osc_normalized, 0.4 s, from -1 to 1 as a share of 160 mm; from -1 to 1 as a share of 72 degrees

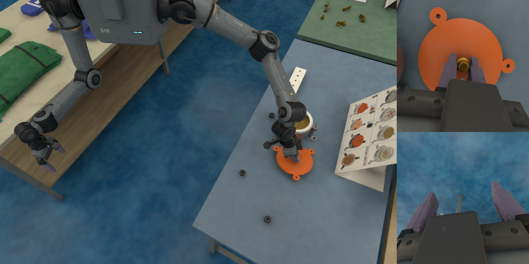R 483 -327 30, 8 10 -99, -99 -9 -9, 94. L 342 745 47, 3 45 -89, 100 -8 0, 23. Base. Camera 891 449 1041, -53 -12 -84, -15 99 -5

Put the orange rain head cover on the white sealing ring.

[0.000, 0.000, 0.000, 0.000, 0.000, 0.000, -1.00, -0.029, -0.006, 0.558, -0.004, 0.001, -0.028, 1.00, 0.000, 0.000, 0.000]
